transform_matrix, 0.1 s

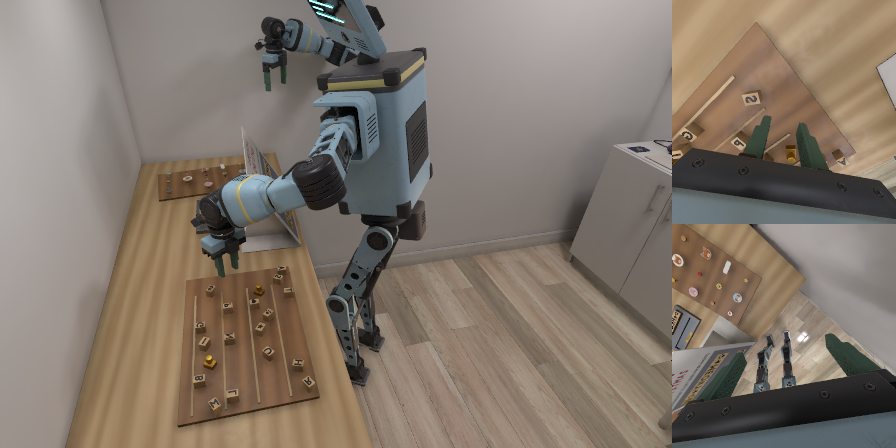R 480 -185 358, 0 0 -100, 0 -100 0, 110. L 207 578 76, 0 0 -100, -27 -96 0, 36. Base. Camera -423 1307 849, 32 -77 -56, -92 -40 2
right matrix: 1.000 0.001 0.002 0.480 0.001 -1.000 0.002 -0.185 0.002 -0.002 -1.000 0.358; gripper: 0.110
left matrix: 0.963 -0.271 -0.001 0.207 -0.271 -0.963 0.002 0.578 -0.001 -0.002 -1.000 0.076; gripper: 0.036
base: 0.000 0.000 0.000

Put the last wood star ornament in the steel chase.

right matrix: 1.000 0.001 0.001 0.480 0.001 -1.000 0.001 -0.185 0.001 -0.001 -1.000 0.357
left matrix: 0.987 -0.161 -0.005 0.152 -0.161 -0.987 0.005 0.615 -0.006 -0.004 -1.000 0.076
